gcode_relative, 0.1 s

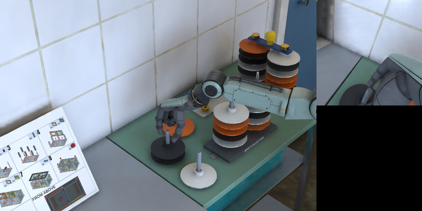R 553 390 94, -7 30 -95, 97 23 0, 25, tips 20 26 148, 20 87 150, 8 53 90, -13 49 79. Base. Camera -613 1113 1213, 70 -41 -59, -53 -85 -3

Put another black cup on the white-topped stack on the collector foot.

G91 G1 X0.1 Y-0.6 Z-8.1 A0.0 B0.0 C0.0 S24.3
